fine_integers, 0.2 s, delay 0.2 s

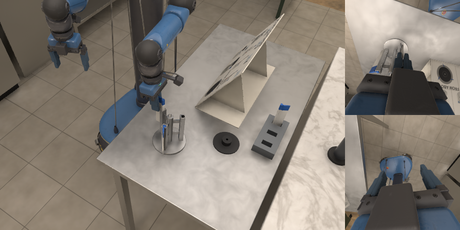R 426 -175 201, 0 0 -100, 0 -100 0, 94. L 520 141 135, 3 11 -99, -93 35 1, 6. Base. Camera 1229 249 934, -64 -5 -76, -11 99 3
42594,-17548,20144,31414,1,-3,9400,51995,14059,13541,-17324,25113,1040,649,0,0,0

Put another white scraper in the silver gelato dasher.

42603,-17542,20137,31416,1,-3,9400,51979,14061,8935,-17278,25047,997,0,1,6,1
